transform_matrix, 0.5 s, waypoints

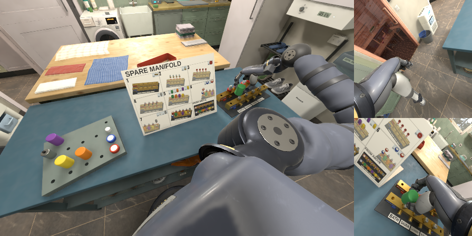R 213 -633 142, 0 0 -100, 98 -17 0, 29, tips 15 25 124, 24 70 125, 5 69 125, -10 43 56, -22 42 51. L 297 557 239, 0 0 -100, -88 -48 0, 96, tips 15 12 123, 21 -106 124, 4 -106 125, -12 -107 122, -28 -104 102. Base. Head -45 52. Camera 102 -54 526, 43 -43 -79, -71 -70 0
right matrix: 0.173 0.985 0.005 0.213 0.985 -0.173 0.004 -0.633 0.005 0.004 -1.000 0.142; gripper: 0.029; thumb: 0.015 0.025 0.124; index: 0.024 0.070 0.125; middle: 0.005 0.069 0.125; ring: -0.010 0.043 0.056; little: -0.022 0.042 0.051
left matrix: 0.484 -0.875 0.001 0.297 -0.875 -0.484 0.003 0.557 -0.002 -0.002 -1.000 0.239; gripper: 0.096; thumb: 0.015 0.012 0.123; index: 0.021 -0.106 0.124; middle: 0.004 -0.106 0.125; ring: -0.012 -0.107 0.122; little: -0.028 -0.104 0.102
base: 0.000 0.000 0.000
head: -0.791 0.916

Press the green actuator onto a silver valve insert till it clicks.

right matrix: 0.203 0.979 0.000 0.201 0.979 -0.203 0.003 -0.655 0.003 -0.001 -1.000 0.119; gripper: 0.015; thumb: 0.019 0.065 0.106; index: 0.021 0.047 0.117; middle: 0.005 0.049 0.117; little: -0.021 0.041 0.051
left matrix: 0.484 -0.875 0.001 0.297 -0.875 -0.484 0.003 0.558 -0.002 -0.002 -1.000 0.239
